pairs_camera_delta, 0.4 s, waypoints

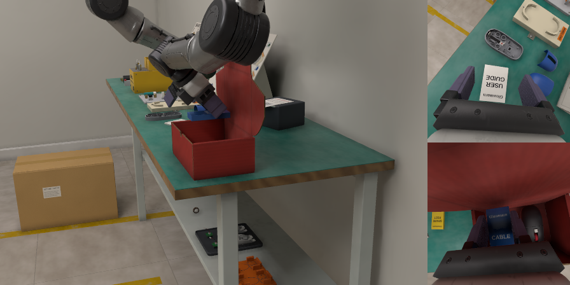R 4 -87 1234, 63 67 39, 29 26 -92, 43. L -104 -141 1570, -45 54 72, 76 -20 62, 85. Base. Camera 395, -3 -96 -28

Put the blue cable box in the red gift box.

R: position x=+6 y=+38 z=+12 grip=-10 | L: position x=+0 y=+0 z=+0 | base forward=+0 left=+0 turn_left=+0.0
